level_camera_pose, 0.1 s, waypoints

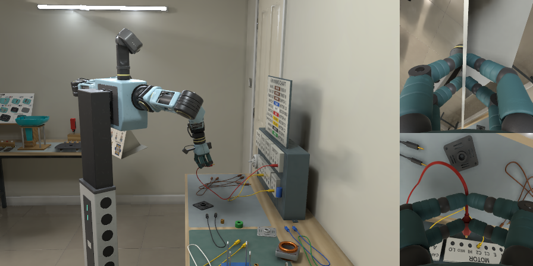R 28 526 1651, 18 98 6, -34 1 94, 0, tips 19 -6 110, 19 7 110, -19 10 108, -19 -10 108. L -525 354 2287, -20 97 -15, 78 25 58, 0, tips 19 4 129, 19 -8 129, -19 -9 130, -19 3 129. Base. Camera 713, 0 21 98, 100 -1 0
R507632663518598506466501594000t500500500i500500500m500500500r500500500 L369588822480597485578525558000t500500500i500500500m500500500r500500500 B500500500

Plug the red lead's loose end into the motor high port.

Rt500505496i500492494m500494495r500506496 Lt500482489i500533474m501538468r500467474 B502498500
